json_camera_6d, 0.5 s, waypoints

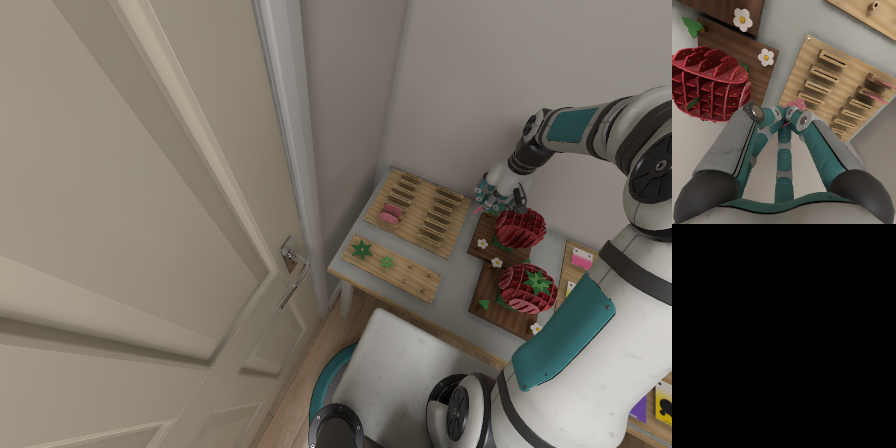R 417 -57 773, 0 50 87, -47 -76 44, 10, tips 0 -11 146, 8 -2 149, 7 12 147, -8 12 146, -9 -2 147. Base. Camera 831, 0 -50 -87
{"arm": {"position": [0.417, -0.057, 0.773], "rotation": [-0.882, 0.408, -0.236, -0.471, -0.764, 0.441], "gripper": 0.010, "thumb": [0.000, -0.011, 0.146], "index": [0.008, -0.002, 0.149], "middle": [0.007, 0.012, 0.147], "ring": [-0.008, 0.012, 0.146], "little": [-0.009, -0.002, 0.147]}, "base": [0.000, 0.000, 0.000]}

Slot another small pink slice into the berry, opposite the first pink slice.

{"arm": {"position": [0.534, -0.053, 0.698], "rotation": [-0.500, 0.749, -0.435, -0.866, -0.435, 0.246], "gripper": 0.000, "thumb": [0.000, -0.008, 0.144], "index": [0.002, 0.003, 0.146], "middle": [0.004, 0.006, 0.144], "ring": [-0.006, 0.009, 0.144], "little": [-0.004, 0.001, 0.144]}, "base": [0.000, 0.000, 0.000]}
